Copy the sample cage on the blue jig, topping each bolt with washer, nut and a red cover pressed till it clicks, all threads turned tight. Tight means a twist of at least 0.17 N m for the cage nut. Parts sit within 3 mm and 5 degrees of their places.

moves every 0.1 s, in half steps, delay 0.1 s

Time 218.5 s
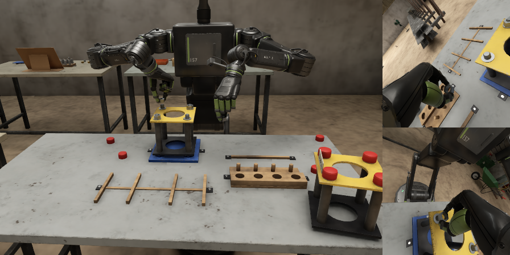C523 R469587535499600500563501578009t515529624i516563625m507545563r490543556l478541551e405549565 L519589496499600500554500584010t515471624i516437626m507455563r490458556l478459551e602555540

L402476538500526500500
R500498502500500500500 L405480535500526500500
L423494529500524500500
L444504523500518502500
L471506513500510502500
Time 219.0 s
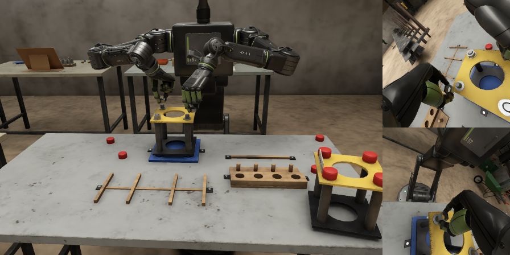C523 R469587535499600500562501579009t515529624i516563625m507545563r490543556l478541551e405549565 L495586504500600501572500569010t515471624i516437626m507455563r490458556l478459551e586554535

hold
hold
hold
hold
hold
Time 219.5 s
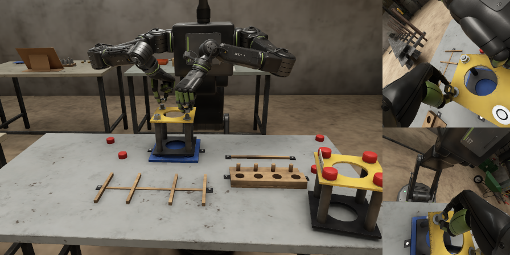C523 R469587535499600500562501579009t515529624i516563625m507545563r490543556l478541551e405549565 L492586505499600501574500567010t515471624i516437626m507455563r490458556l478459551e585555535

hold
L504496502
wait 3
R500502502 L502502502498502500500
R498508502 L502508504
R500510502500500502500 L502510504
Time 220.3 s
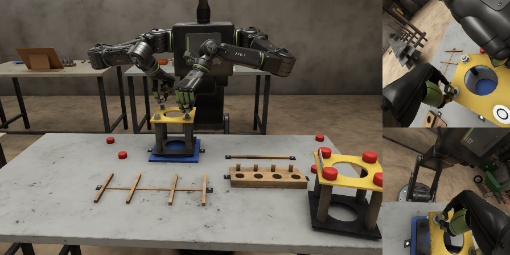C523 R469588535499600500562501579009t515529624i516563625m507545563r490543556l478541551e405549565 L493587505499600500574501567010t515471624i516437626m507455563r490458556l478459551e586555535

R502510502 L502510504
R502510502 L502510502
R502510502 L502510502
R500506502 L502506502
hold
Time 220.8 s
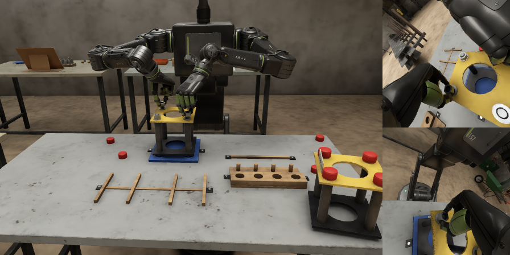C523 R469591535499600500562501579009t515529624i516563625m507545563r490543556l478541551e405551565 L493590505499600500574501567010t515471624i516437625m507455563r490458556l478459551e586557535

L502500502500500498500
Lt503483495r499499499
hold
R502500502500502500500t503518495i502483495 L502498502500502500500t503481494i502519493
R502500502500516502500t504519494i503482494 L502498502502516500500t503480494i503520493
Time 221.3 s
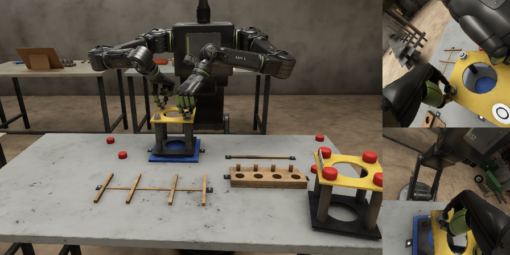C523 R469591535499600500562501579009t515529624i515563625m507545563r490543556l478541551e405551565 L493590505500600500575500567010t516471624i516437625m507455563r490457556l478459551e586557535

R502500502501536506500 L502498502506536499500e506492499
R502500504501562506500t503519494 L502500502506562499500e504484498
R500500504500584502500 L502500504502582500500
R498500504498590500500 L500498504500588500500
R498500504500588500500 L500500504500586500500
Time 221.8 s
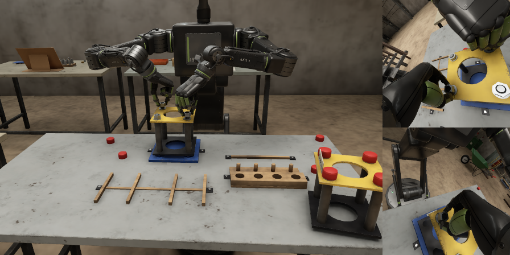C523 R469591535497600501592503538009t515530624i516563625m507545563r490543556l478541551e396550576 L493590505501600502598498522009t517470624i516437626m507455563r489457556l478459551e584555535

R500500504500566498500e469488548 L502498504500566502500
R500500504500534498500 L502498504500534502500
hold
hold
R502500504498500500500t504515496i502486496 L504500502498500500500t500485496i501516495
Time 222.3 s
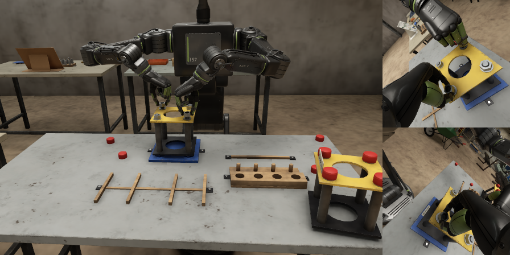C523 R469591535499600502600501501009t514530624i516563625m507545563r490543556l478541551e392548583 L493590505501600502599500484010t517470625i516437626m507455563r489457556l478459551e580556534

R500500504496500498500t501505499i500495499 L504502502496500502500t500495499i500505499
Rt500499500i500501500 Lt500501500i500499500
R503500508t500498500i500502500 L502502498t501503500i501497500
R513500523 L490502483t501504500i501497500
R518498536 L482500470
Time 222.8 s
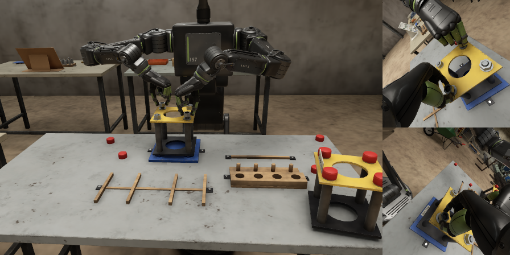C523 R469591536499600500600501501013t514527624i516565625m507545563r490543556l478541551e391549584 L493591505500600501599500484014t517473625i516435626m507455562r489457556l478459551e579556534

R495498529 L503496473
R470498505m500500501 L532496494t499499500m500500502r500501501l500501501
R476498465i500501500m500499505r500499502l500499504 L536498534i499500500m500501506r500501502l501502503
R498498434m500498507r500498506l500499503 L522498566t498499500m500502507r500502506l501502505
R524496443m500499507r500499504 L495500559i500503499m500501507r500501504
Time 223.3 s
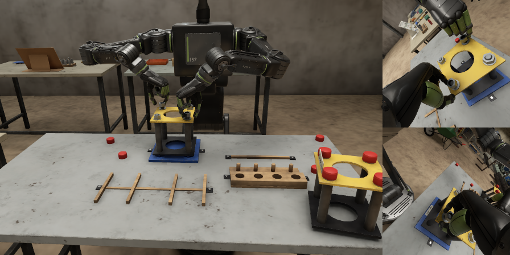C523 R467591536500600501600500502015t514527624i517570626m507544566r490542557l478541553e391549583 L495590505499600500599501484018t517475625i514427627m507456566r490458558l478460553e583557535

R534498480i499494499l500500502 L472500521i501507499l500500503
R526498537t500499500i499498499r500500502l500500503 L465498472i500502499r500500502l500500503
R506498572i499500500m499500502 L479496440t500499500m500500502l500500502e451482492
R483498560t505501500r500500502 L510496450t497497499r500500502l501500502
R469498524t508507500m500500502r500500502l501500501 L534496484t497494498i500499500r500500502
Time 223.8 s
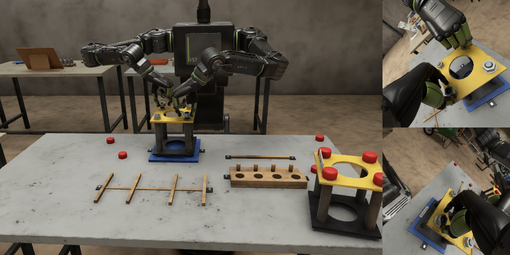C523 R470591539499600500600501502018t511522624i515567625m506543572r490541562l478540557e390549586 L490591501500600501599500484016t516476625i515434625m507457572r490459563l478461558e576555534

R476498467t502503500r500500502l501500501e501494494 L540500532t499498499m500499501r500500502l501500501
R498498432r500500502 L523500564r500500502
R524498443t499500500m500501501l500499501 L495500557t500501501
R534498482i500494499r500499501 L470500520i501507500r500501501
R526498537r500499501 L465498474i500502500
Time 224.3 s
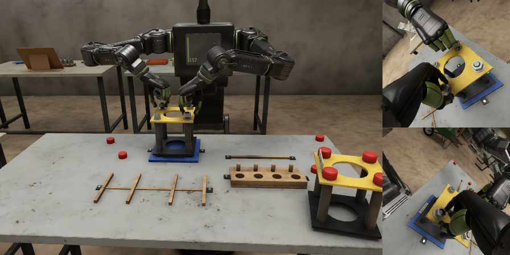C523 R470591531499600501600501502014t515527624i515568626m507543573r490541565l478540558e394549580 L494591509500600500599500484015t515473624i515432625m507456573r490459565l479461559e582558535

R506498572i500499500l501500501 L479496440m499500501
R483498560t504501500l501500501 L510496448t497498499e481484496
R468498522t507507500r500500501 L534496484t496495499e518494502
R478498466t502503500 L540498530t499498499e545508507
R498500434t500501500 L526502565e547514509
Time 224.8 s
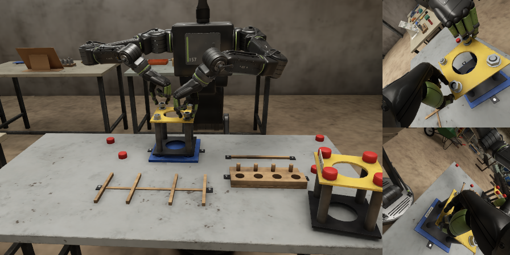C523 R466591539500600500600500501014t515527624i515567626m507544574r490540566l479539560e390548586 L494590501500600500599500484014t515473624i515433625m506456574r490460566l479461559e581556534

R522498443 L495502557
R534500484i500495499 L470500520i501507499
R528500537t500499500 L465498474i500502500
R506498572 L481496440
R481498561t504501500 L510496447t497499500
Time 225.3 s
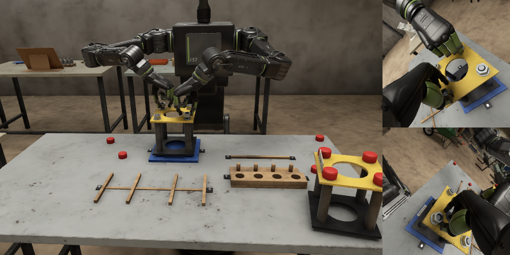C523 R471592535499600500600501501018t508522625i515567625m507544574r490540566l479539560e391549583 L491591505500600501599500484018t519477625i515433625m506456574r490460566l479461559e577556534

R469498524t508507500 L532496484t497496500
R476496469t502503500 L538498532
R498498432e521500457 L526498565
R524498443t499500500 L495500557
R534498482 L472500519i501506499
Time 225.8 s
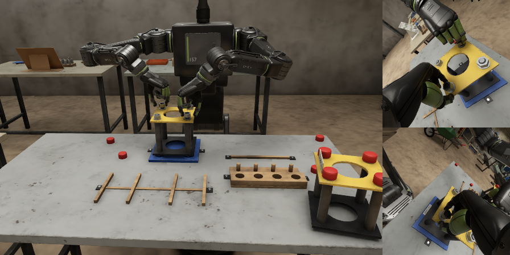C523 R467591532500600500600500501015t516527625i515570626m507544574r490540566l479539560e393549581 L496591509500600500599500484015t515473625i515430626m506456574r490460566l479461559e584558535

R526500537 L465498472
R506498572 L479496440i500501500
R481498561 L510496448e483486496
R469498524t507507499 L532498484t497495499
R478498468t502503499 L538498532t500499500
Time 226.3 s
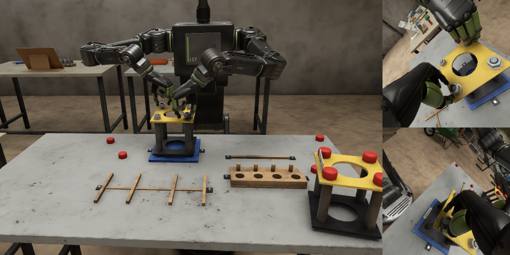C523 R468592540500600500600500501015t514525625i515567625m507544574r490540566l479539560e389549588 L492591500500600501599500484015t515474625i515433626m506456574r490460566l479461559e578556534

R498498432 L526500565
R524498443t499499500e527500451 L495500557
R534498482 L470500520i501506499
R526498537 L465498472
R506500572 L481498440
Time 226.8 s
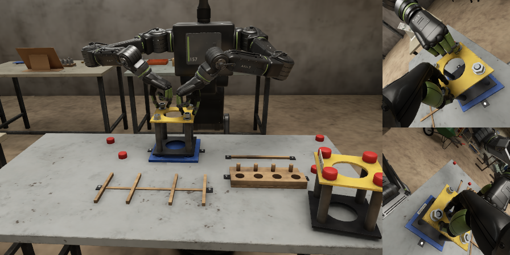C523 R471592531499600501600501502014t514526624i515567626m507544574r490540566l479539560e393549581 L492591509500600501599500484014t515474625i515433626m506456574r490460566l479461559e579557534

R481498561t504502500 L510496448t497498499i499500500
R469498524t508507500 L532496484t496495499
R476498467t503503500 L540498532t499498499
R498498432t501501500 L526500565e551508508
R524498443t499500500 L495500557t501500500i501503499
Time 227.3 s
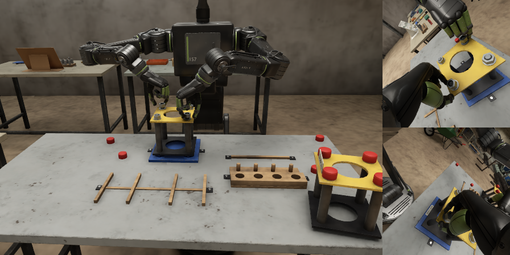C523 R466592536500600501600500502015t516527624i516571626m507544574r490540566l479539560e391550583 L495591505499600500599501484017t514473624i514427626m506456574r490460566l479461559e584558535

R534498482e517498470 L470500520i501507498
R526498537e495490507 L465498472i500502499
R506498572 L481498440
R483500560t504501500 L510496448t496499500i500499501
R469498524t508506500 L532496484t496495499
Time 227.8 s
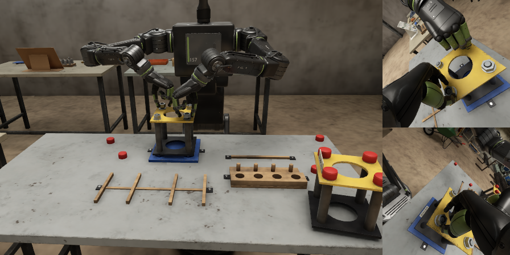C523 R470592539499600500600501502018t512522625i515567625m507544574r490540566l479539560e390549586 L490592501500600501599500484016t517476625i515433625m506456574r490460566l479461559e577556534

R476498467t502503500 L540498532t499498499
R498498434t500501500 L525500563i500501500
R524498443 L495500557t500501500
R534500482 L470500522i501507499
R526500537 L465498474
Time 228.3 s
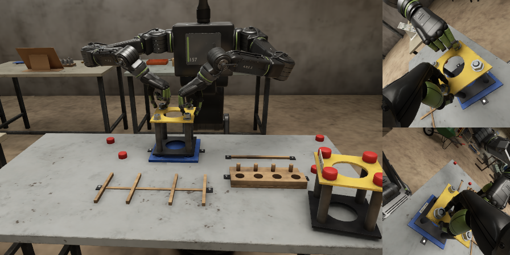C523 R470592530499600501600501502014t515527625i515568626m507544574r490540566l479539560e394550580 L494592510500600500599500484014t515473624i515432626m506456574r490460566l479461559e582558535

R506498572 L479496440i499501499
R483498560 L510496448t498498500e481486496
R469498524t507507499 L532496484t497495499
R476498469t502503500 L540498530
R498498432t501500500e521502457 L526500565i500499501
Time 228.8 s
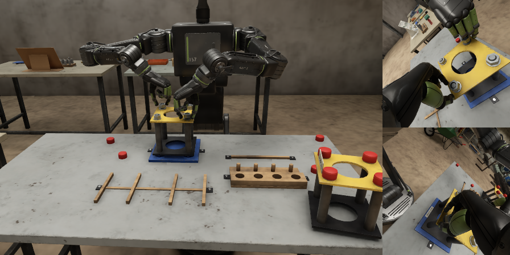C523 R466592539500600500600500501014t515527624i515567625m507544574r490540566l479539560e390549587 L494591501500600501599500484014t515473624i515433625m506456574r490460566l479461559e581557535

R524498443t499499500e527502451 L495502559
R532498480e518500468 L472502523t500501500i501507499
R516500518e500500500 L479498490i500503499
R492498537e485498526 L501496470i500501500
R489496529e487498524 L509496477
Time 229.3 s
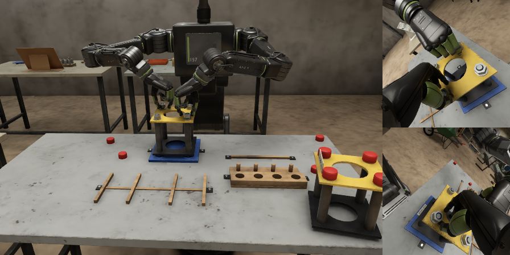C523 R470592533499600500600501501015t514526624i515567625m507544574r490540566l479539560e392549582 L492592507500600501599500484014t516474624i515433625m506456574r490460566l479461559e581557535

R498498514t502501500e495500509 L505498493
Rt501501500
hold
hold
hold
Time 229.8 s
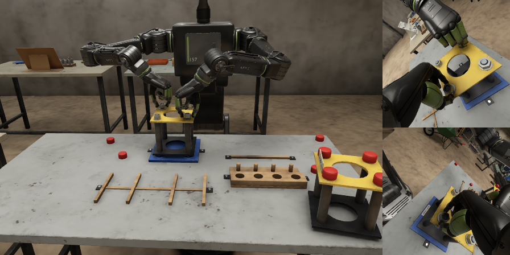C523 R469592535499600500600501501014t515527624i515567625m507544574r490540566l479539560e391549584 L493592505500600501599500484015t515474624i515433626m506456574r490460566l479461559e581557535

R513496523 L488498485
R518496538498500500500 L480498468
R497496529 L503496471
R472498505 L531496492
R476498465 L538498534
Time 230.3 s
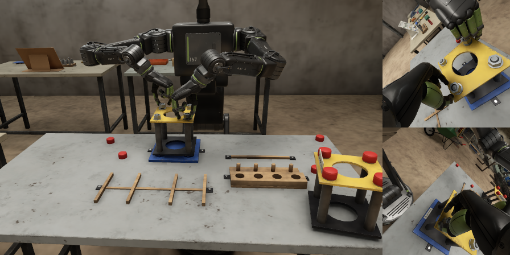C523 R468592540499600499600501501014t515526624i515567625m507544574r490540566l479539560e389549588 L492592500500600501599500484015t515474624i515433626m506456574r490460566l479461559e578557534

R496498434 L522500566
R522498445 L494500557e516500502
R536498484 L472500521i501507498e481494496
R528498537 L465498472i500502499e451492492
R506498570 L479498440e449490494
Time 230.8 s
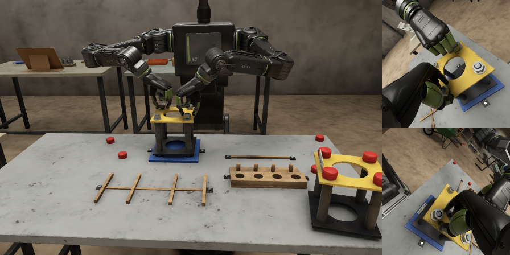C523 R471592531499600500600501502014t515526624i515567626m507544574r490540566l479539560e393550581 L492592509500600501599500484015t515474624i515433625m506456574r490460566l479461559e579557534

R481500561 L510496447t497497500
R469498524t508507500 L532496484
R478498468t503503500 L540500532
R498498434t500501500e523502455 L525500563
R522500445e527500451 L494500555
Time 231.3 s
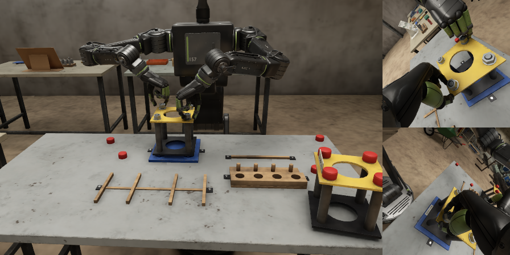C523 R467592536500600500600500502015t516527625i516570626m507544574r490540566l479539560e391550584 L495591505499600500599501484017t515473624i514427626m506456574r490460566l479461559e584558535

R534500482e518500468 L470500522i501507499
R528498537e496496504 L465498474i500502500
R506496570 L481498440
R481498561 L510496449
R469498524t508507499 L532496484t497495499
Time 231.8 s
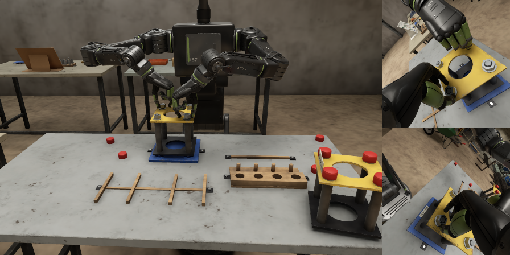C523 R470593539499600499600501502019t511522625i515567625m507544574r490540566l479539560e390549586 L490592501500600501599500484016t516476625i515433625m506456574r490460566l479461559e576557534

R476498469 L538498532
R498498434t501501500 L523500564t500500499e552508510
R524498443t499499500 L495500557t500501500
R534500482 L472500519t500501500i501506499
R526500537 L465500472i500502500
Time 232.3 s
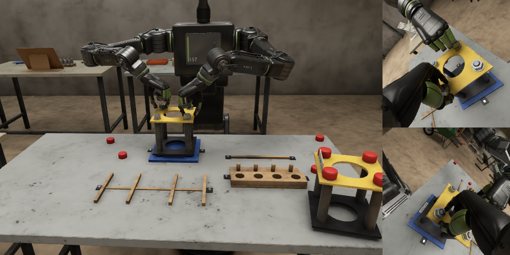C523 R470593530499600500600501502014t515527624i515568626m507544574r490540566l479539560e394550580 L494592509500600500599500484015t515474624i515432625m506456574r490460566l479461559e582558535

R506498572 L479498440
R483498560t504502500 L510496448t497497500
R468498522t507507500 L532496484t497494500
R476498467t502503500 L538498532t500498500
R498498434e521502457 L525500563
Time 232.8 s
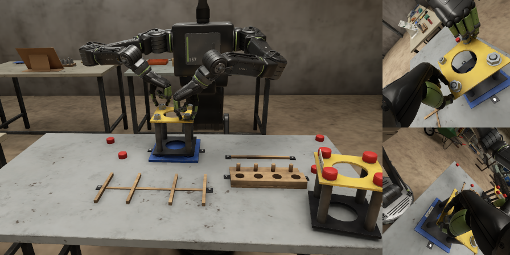C523 R466593539500600499600500501014t515526624i515567625m507544574r490540566l479539560e390549587 L494592501500600501599500484014t515473625i515433626m506456574r490460566l479461559e581558535

R524498445e527502451 L494500555
R534500484e517498470 L470500520i501506499
R526500537 L465498474
R506498572 L481498440i500501500
R483498560 L510496448
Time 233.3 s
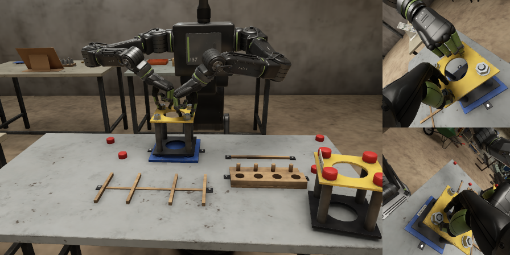C523 R471593535499600499600501501018t509522625i515567625m507544574r490540566l479539560e391549584 L491592505500600501599500484018t520478625i515433625m506456574r490460566l479461559e577558534

R469498524t508507500 L532496482t495495499e516494500
R476498469t502503500 L540498530t499498500e549502506
R498498434 L525500563
R522498443t499500500 L495502557i500502499
R534498482 L470502522t501501500i501506499
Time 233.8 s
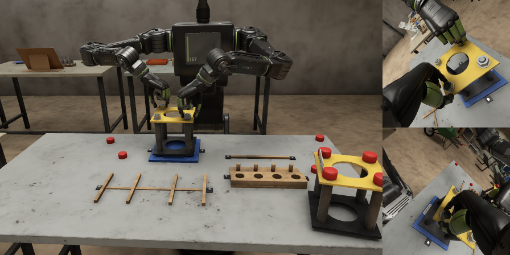C523 R467593532500600500600500502015t516527625i515570626m507544574r490540566l479539560e393550581 L495592509500600500599500484015t515473625i515430626m506456574r490460566l479461559e584558535

R526498537 L465498474t500501500
R506498572 L481496440i500501500
R481498561 L510496447i499500500
R469498524t508507499 L532498482t496494499
R476498469t503503499 L540498532t499498499
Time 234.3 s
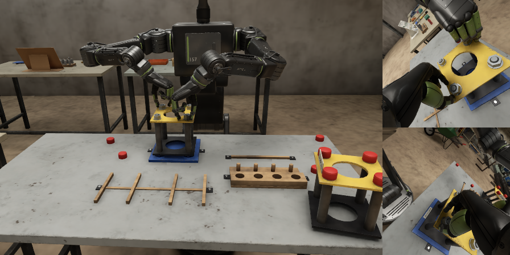C523 R468593540500600499600500501015t514525625i515567625m507544574r490540566l479539560e389549588 L492592500500600501599500484015t515475625i515433625m506456574r490460566l479461559e578557534

R498498434t500501500e521500455 L526498565e551506508
R524498445 L494500555i501502499
R534500482t499499500 L470500520i501506499
R526500537 L465498472
R506498572 L479498440i500501500
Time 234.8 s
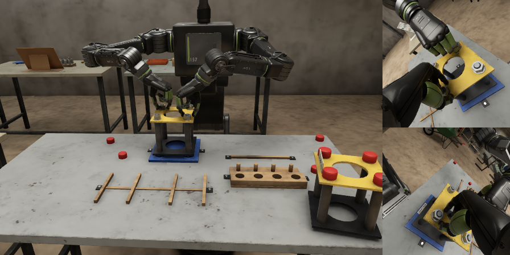C523 R471593531499600500600501502014t515526624i515567626m507544574r490540566l479539560e393550581 L492593509500600501599500484014t515474624i515433625m506456574r490460566l479461559e579558534

R483498560 L510496448t497498500
R468498522t507507500 L532496482t497495500
R476496467t502503500 L540498530
R498496434t500501500 L525500563t500499500
R522498445e527500451 L495500557
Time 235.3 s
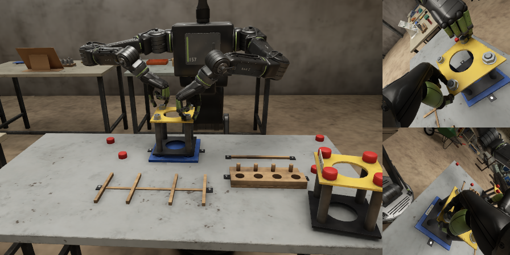C523 R467593536500600500600500502015t516527624i516570626m507544574r490540566l479539560e391550584 L495592505499600500599501484017t515473625i514428626m506456574r490460566l479461559e583559535

R534500484 L470500522i501506499
R526498537 L465498472i500502500
R506498572 L479496440t500501500
R483498560 L510496447i499500500e479486494
R468498522t507507500 L532496484t496494499e518494500
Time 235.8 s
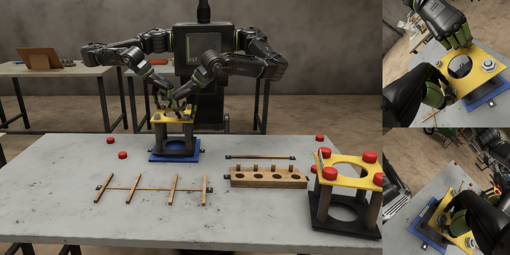C523 R470593539499600499600501502018t512522625i515567625m507544574r490540566l479539560e390549586 L490593501500600501599500484017t516477625i515433626m506456574r490460566l479461559e576557534

R476496467t502503500 L538498530t499498500e547506507
R498496434 L525498563
R524498445t499500500 L495500557
R534498480i499494499 L470502522i501506499
R526500537e495492507 L465500472
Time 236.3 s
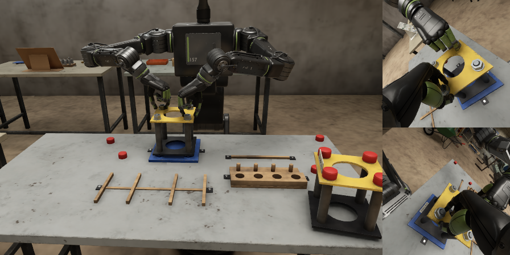C523 R470593531499600500600501502014t515527625i515568626m507544574r490540566l479539560e394550580 L494593510500600500599500484015t515473625i515432625m506456574r490460566l479461559e582558535

R506498572 L481496440
R483498562t505502500 L508494449t497496499
R471496527t508508499 L530496480t497493498
R486496487t503503499 L526498515t500498499
R512498466t500501500 L504498534
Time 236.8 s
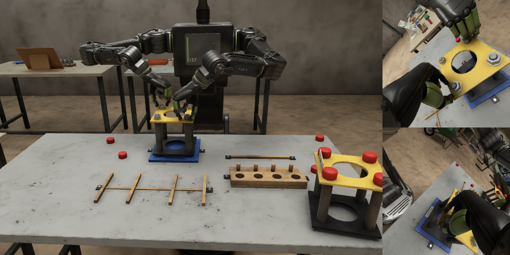C523 R467593540500600499600500501013t516527624i515567625m507544574r490540566l479539560e389549587 L493593501500600501599500484014t515473624i515433625m506456574r490460566l479461559e579558534

R517500474t499499500 L495498527
hold
R500498502 L500498504
hold
Rt500501500
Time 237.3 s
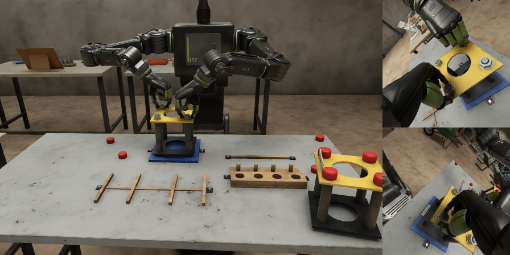C523 R469593536499600500600501501015t515526624i515567625m507544574r490540566l479539560e391549584 L493593505500600501599500484015t515474624i515433625m506456574r490460566l479461559e580558535

hold
Lt500499501
R504498502
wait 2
Rt500502500
Lt500499499
R502498502500494500500t500499500i500502500 L502498502500494500500t500502499i500498500
